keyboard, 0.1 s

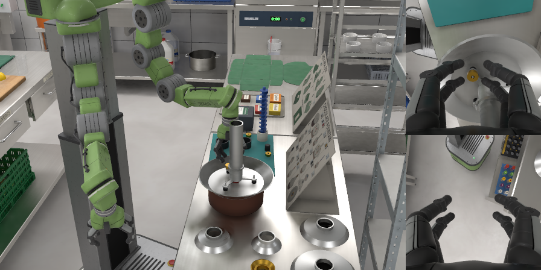R -290 973 1153, -3 94 34, 99 -1 10, 75, tips 18 -45 147, 18 45 147, -18 45 146, -18 -45 147. L 78 1004 1631, 0 100 1, 97 0 -26, 32, tips 18 24 146, 18 -24 147, -18 -24 146, -18 24 147. Base. Camera 1149, -1 48 87, 100 3 0

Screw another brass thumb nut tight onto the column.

L> d5 r6 w8 q5
